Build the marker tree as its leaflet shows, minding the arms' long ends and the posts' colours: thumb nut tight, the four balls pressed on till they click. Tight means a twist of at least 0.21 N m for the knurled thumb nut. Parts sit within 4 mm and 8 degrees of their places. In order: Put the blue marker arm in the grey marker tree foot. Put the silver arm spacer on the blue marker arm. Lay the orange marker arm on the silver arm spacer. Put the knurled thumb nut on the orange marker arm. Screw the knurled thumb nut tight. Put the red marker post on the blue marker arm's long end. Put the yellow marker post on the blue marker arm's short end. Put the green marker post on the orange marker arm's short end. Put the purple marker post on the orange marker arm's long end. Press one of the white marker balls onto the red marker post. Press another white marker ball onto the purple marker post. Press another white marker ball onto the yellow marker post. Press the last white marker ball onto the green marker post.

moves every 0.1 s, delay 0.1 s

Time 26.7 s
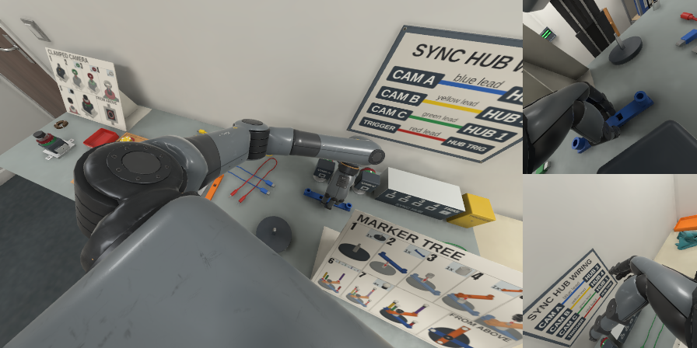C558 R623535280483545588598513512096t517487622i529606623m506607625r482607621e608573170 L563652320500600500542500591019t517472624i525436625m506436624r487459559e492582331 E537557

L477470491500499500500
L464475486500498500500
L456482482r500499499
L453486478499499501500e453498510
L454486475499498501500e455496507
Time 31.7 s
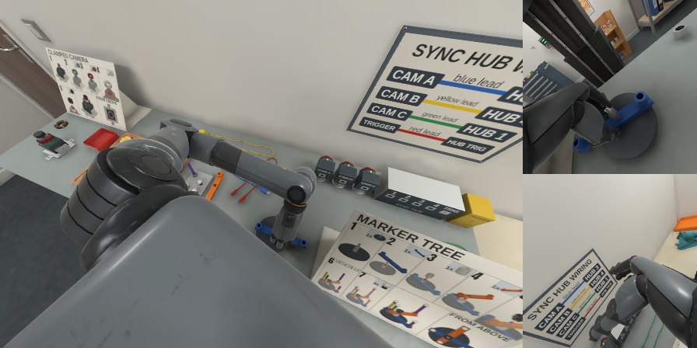C558 R623535280483545588598513512096t517487622i529606623m506607625r482607621e609573170 L515651287501600498537501593023t517474624i525435625m506435625r486458556e445587334 E537557

L500488500t500508500i501492500m500492500r500501504
L500477500t500511500i501488500m500488500r500502506
L500468500500495500500t500508500r500503507
L501464503500488500500r500501506
L504471512500483500500r500500504
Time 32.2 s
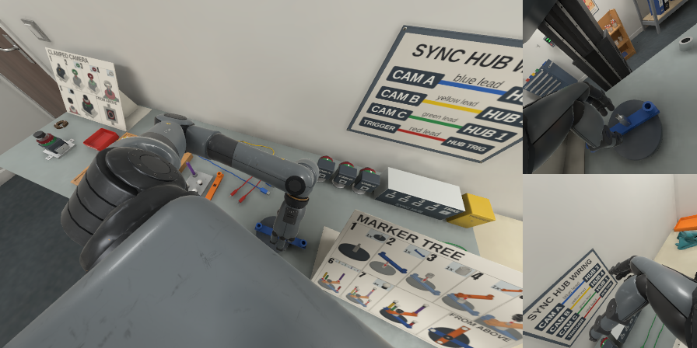C558 R623535280483545588598513512096t517487622i529606623m506607625r482607621e608573170 L515638287501600499528501596046t516485624i526422625m506422625r487460564e442581336 E537557

L507480521500481500500
L509489531500481500500r500500502
L511494536500481500500r500500501
L512496538500481500500
L511497537500481500500
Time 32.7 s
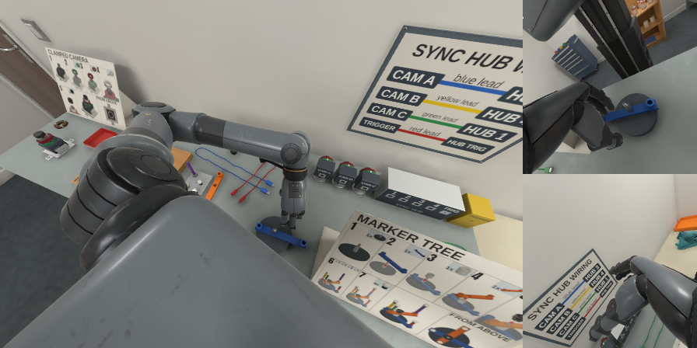C558 R623535280483545588598513512096t517487622i529606623m506607625r482607621e609573170 L520632301501600499497501600047t516485624i526421625m506421625r487460567e436576336 E537557

L508503529500484500500
L505507518500487500500
L502506508501492500500
L500502502
L500500500
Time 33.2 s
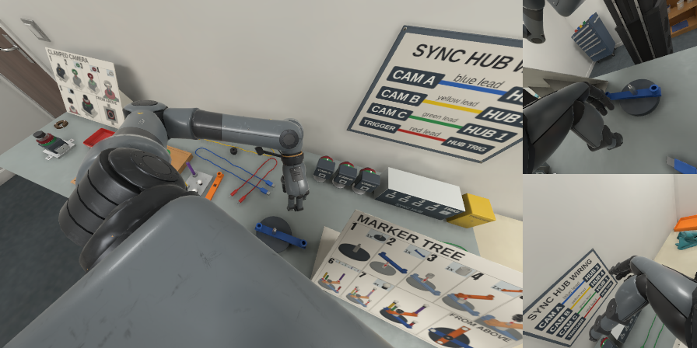C558 R623535280483545588598513512096t517487622i529606623m506607625r482607621e609573170 L523633312501600500473501596047t516485624i526421625m506421625r487460567e432574335 E537557

hold
B500500501
B496500508
B490500522
R498499499 L498500499 B483499539
R496498499 L496499499500500499500 B477499553
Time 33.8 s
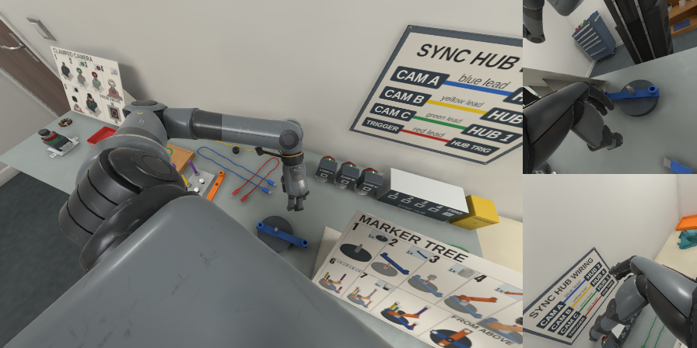C558 R623535280483545587598513512096t517487622i529606623m506607625r482607621e608573170 L523633312501600500474500596047t516485624i526421625m506421625r487460567e431574335 E537557

B472498562
R497499500 B468498568
B467498572
B468498569
B469498566
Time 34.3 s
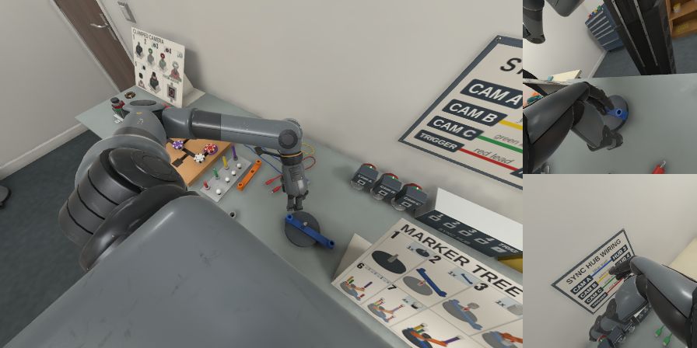C558 R623535280483545587598512512096t517487622i529606623m506607625r482607621e609572170 L523633312502600500474501596047t516485624i526421625m506421625r487460567e432574335 E537557

B473498558
B478499546
B485499531
R503501500 B492500516
R504501499 L503501500
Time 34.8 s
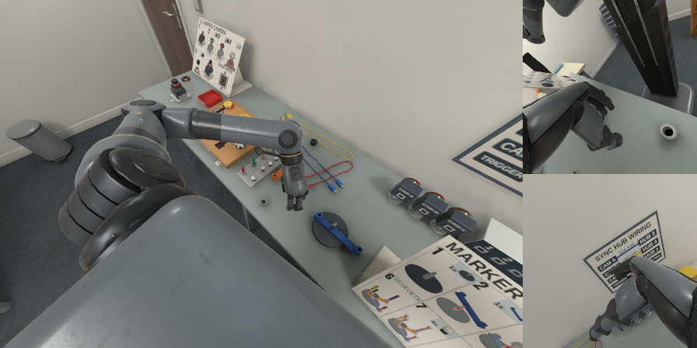C558 R623535280483545588598512512096t517487622i529606623m506607625r482607621e610572171 L523633312502600500474501596047t516485624i526421625m506421625r487460567e432574335 E537557

hold
hold
hold
hold
hold
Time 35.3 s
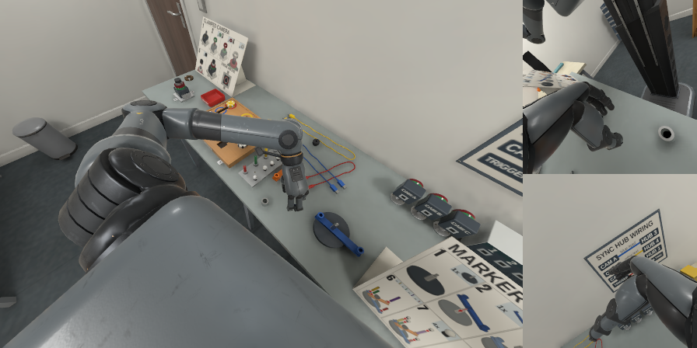C558 R623535280483545588598513512096t517487622i529606623m506607625r482607621e608573170 L523633312502600500474501596047t516485624i526421625m506421625r487460567e432574335 E537557

hold
hold
L490504503501497497500
L479509505503493494500
L470513506504491491500
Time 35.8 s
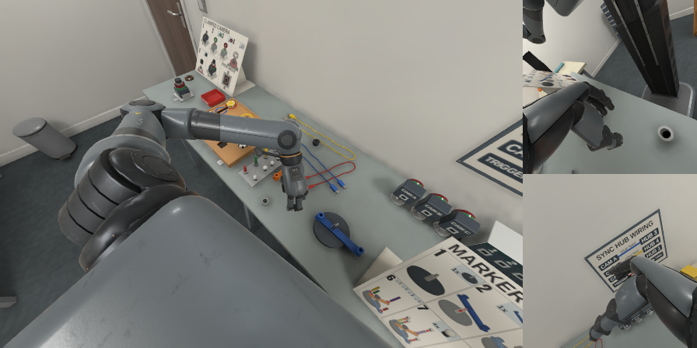C558 R623535280483545588598513512096t517487622i529606623m506607625r482607621e608573170 L521634312503600500472501596047t516485624i526421625m506421625r487460567e429573334 E537557

L465515508505489489500
L466517509506488488500
L470518507505489489500
L482520504504492492500
R501500499 L494520501503495495500
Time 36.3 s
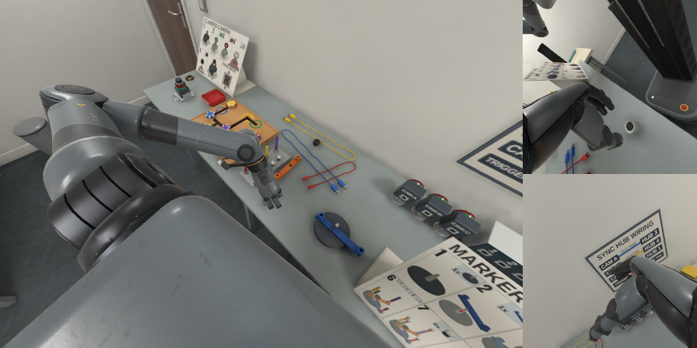C558 R623535280483545588598512512096t517487622i529606623m506607625r482607621e609573171 L505643317522597512452500588047t516485624i526421625m506421625r487460567e407555322 E537557

R501500500 L500513500
L500504500
hold
hold
L500507500t500497500i500503500m500503500
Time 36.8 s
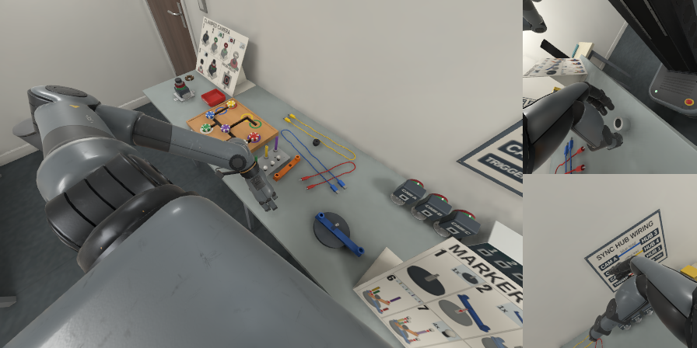C558 R623535279483545588598513512096t517487622i529606623m506607625r482607621e609573170 L504648317525596515449500586047t516485624i526421625m506421625r487460567e407557321 E537557

L499514500t500495500i499505500m500506500
R499500501 L499515500t500495500i499505500
L499511500t500495500i499506500m500506500
L499506500t500496500i499506500m500506500
Lt500496500i499506500m500506500
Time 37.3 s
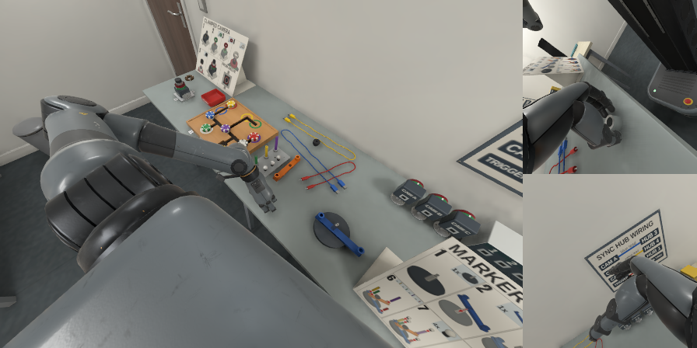C558 R623535280483545588598513512096t517487622i529606623m506607625r482607621e609572170 L504654317525596515449500586033t517479624i526429625m506429625r487460567e407562321 E537557

Lt500495500i499506500m500506500
Lt500495500i499506500m500506500
Lt500495500i499506500m500506500
Lt500495500i499507500m500506500
Lt500498499i500502499m500502499
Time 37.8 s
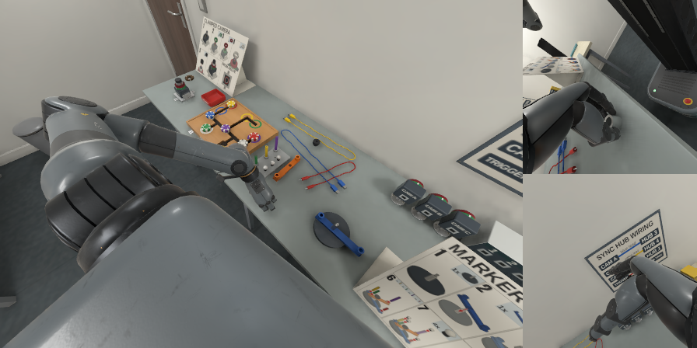C558 R623535280483545588598513512096t517487622i529606623m506607625r482607621e609572170 L504654317525596515449500586021t516474624i525437625m506437626r487460567e407562321 E537557

R500500499 L501500500t501494498i500503498m500502498r500500499
Lt501489497i500504498m500503498r500500497
Lt501488497i500505498m500504498
Lr500500497
R500500500 Li500506499m500505498r500500497
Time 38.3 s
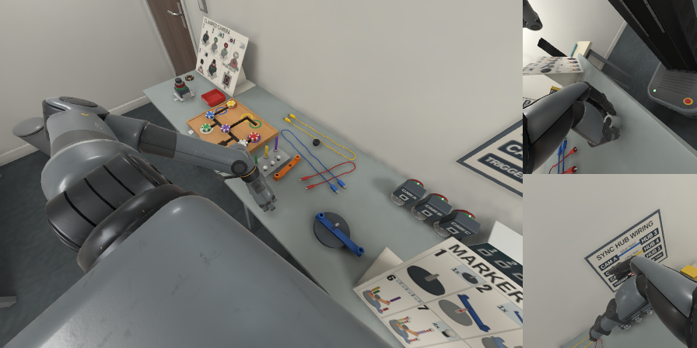C558 R623535279483545588598513512096t517487622i529606623m506607625r482607621e609573170 L504654317525596515449500586019t516473623i525437624m506437625r487460564e407562321 E537557

Lr500500497
Lr500500497
L500498500
L500489500r500499497
L501479500500501499500
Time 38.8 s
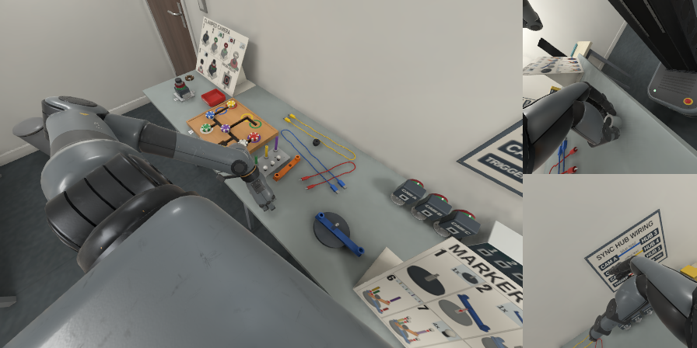C558 R623535279483545588598513512096t517487622i529606623m506607625r482607621e609573170 L504653317525596515449500586019t516473623i525437625m506437624r487460560e407562321 E537557

L507472497500505499500
L516469493499509500500t502490498r500499498
L529475488499510500500
L539483484500511500500
L543487481500511500500
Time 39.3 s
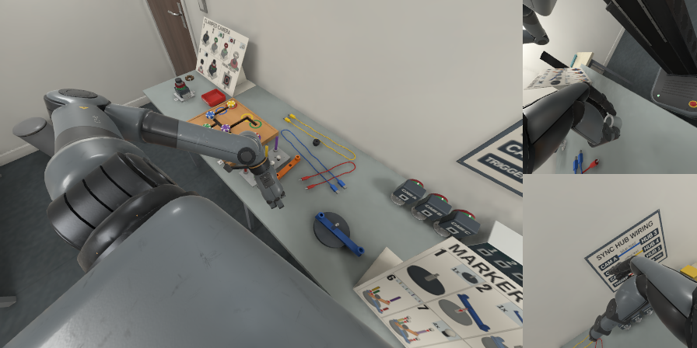C558 R623535279483545588598512512096t517487622i529606623m506607625r482607621e609573170 L516639312528596511463500593019t517473623i525437625m506438624r487458557e413565326 E537557

L544487481500511500500
L544487480500511500500e545529519
L544487480500511500500e549525517
L544487481500511500500e552522514
L544487481500511500500
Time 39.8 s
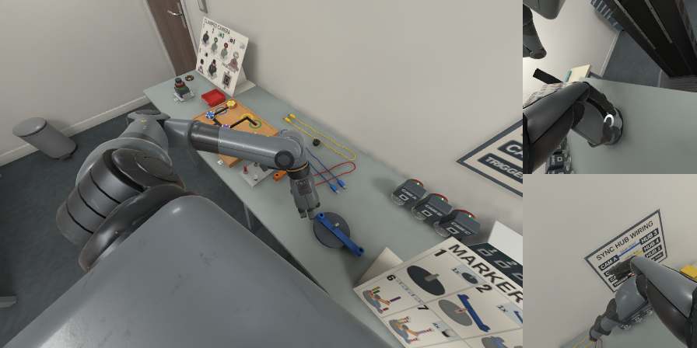C558 R623535279483545588598512512096t517487622i529606623m506607625r482607621e609573170 L537632303529596505481500598019t517473623i525437625m506438624r487458556e432579333 E537557

L544486481500511500500
L543488481500510500500
L538495483500511499500
L529504487500510499500
L516512493500507499500
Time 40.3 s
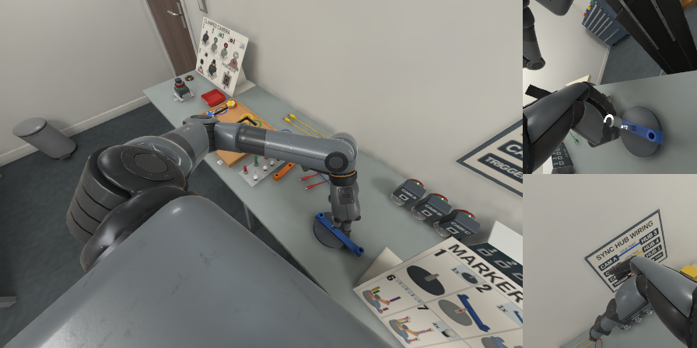C558 R623535279483545588598513512096t517487622i529606623m506607625r482607621e608573170 L559628293529596499502500600019t517473623i525437625m506438624r487458556e461585337 E537557

R499499501 L504516498500504500500
L499512500
hold
L499500500500500499500
hold
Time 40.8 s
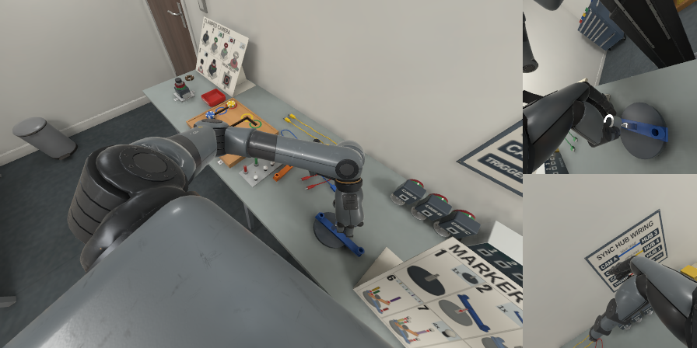C558 R623535280483545588598512512096t517487622i529606623m506607625r482607621e609572170 L562633291529596498508500600019t517473623i525437625m506438624r487458556e467587335 E537557

R500500499 Lt500490498r500499500
L501500501500500501500
L501502501500500504500
L501503501501500507500
L500504501
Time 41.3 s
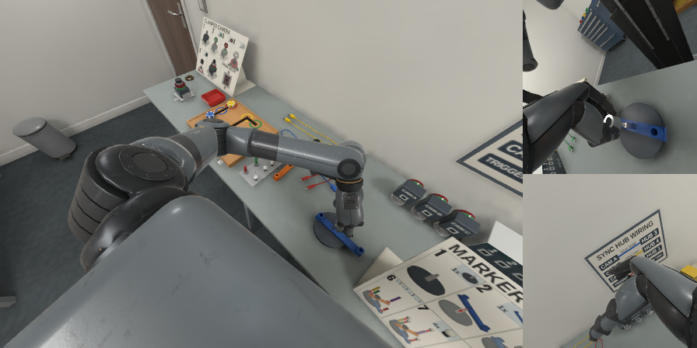C558 R623535279483545588598512512096t517487622i529606623m506607625r482607621e609573170 L562634292524597498508500600019t516473623i525437625m506438624r486457556e470587335 E537557

L500504501500500502500
L499505500
R499500500 L499505500
L500506500
L500506500
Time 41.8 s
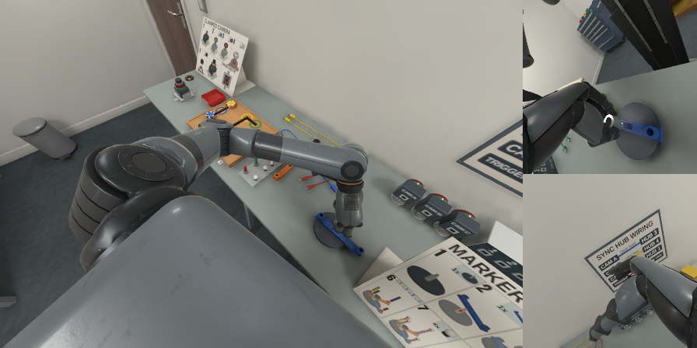C558 R623535279483545588598513512096t517487622i529606623m506607625r482607621e609573170 L562636292522597498508500600019t516473623i525437625m506438624r486457556e470587335 E537557

L500506499
L500505499
L500505500
L500505500
L500506500
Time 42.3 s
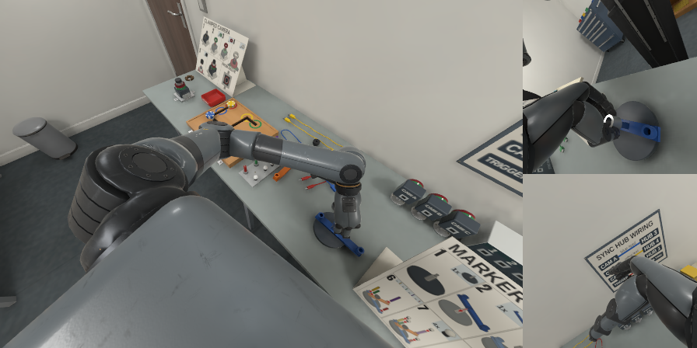C558 R623535279483545588598513512096t517487622i529606623m506607625r482607621e608573170 L562639292522597498508500600019t516473623i525437625m506438624r486457556e470588334 E537557

L500505500
L500503500
hold
hold
L499504500
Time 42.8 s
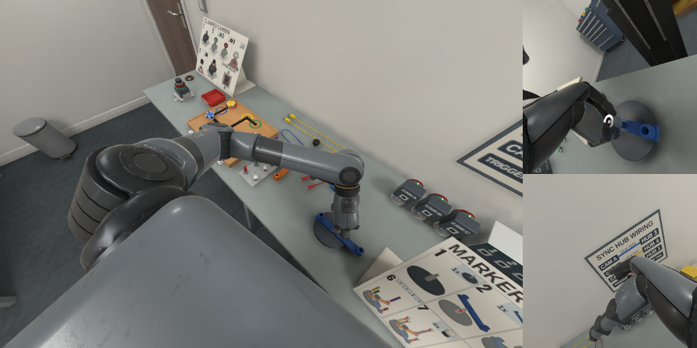C558 R623535279483545588598513512096t517487622i529606623m506607625r482607621e608573170 L562641292522597498508500600019t516473623i525437625m506438624r486457556e470589334 E537557

L499508500
L500509500t502489498i500506498m500504499
L500508500
L500508500
L500508500
